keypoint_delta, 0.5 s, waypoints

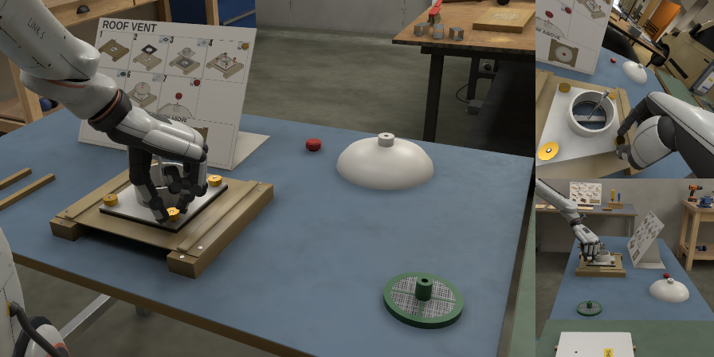R -173 454 765, -2 100 -2, 88 3 47, 6, tips 15 46 177, 29 83 178, 10 63 99, -14 59 88, -31 57 79. Base. Camera 526, -2 47 88, 100 4 0

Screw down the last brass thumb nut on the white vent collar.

R500500500493500498505501504t507494499i493507500m500500500r500500500l500500500 B500500500
